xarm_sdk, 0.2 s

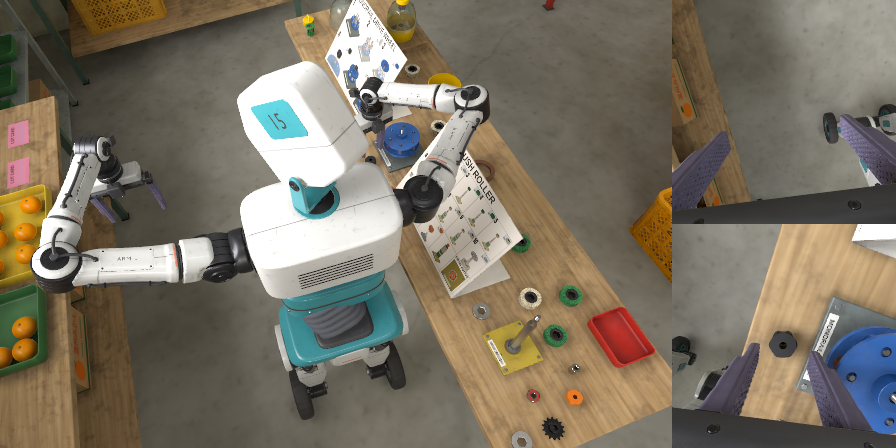R 479 -270 76, 0 0 -100, 24 -97 0, 56. L 355 455 240, 0 0 -100, 0 -100 0, 128. Base. Camera -510 86 1313, 51 -11 -85, -29 -96 -5
right.set_servo_cartesian([478.6, -270.2, 76.3, -179.8, 0.0, 13.8])
right.set_gripper_position(374)
left.set_servo_cartesian([354.7, 454.9, 239.6, -180.0, 0.0, 0.1])
left.set_gripper_position(850)
base.move(0.0, 0.0, 0.0)

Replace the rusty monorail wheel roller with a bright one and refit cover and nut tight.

right.set_servo_cartesian([480.2, -280.0, 122.3, -179.8, 0.0, 11.3])
right.set_gripper_position(401)
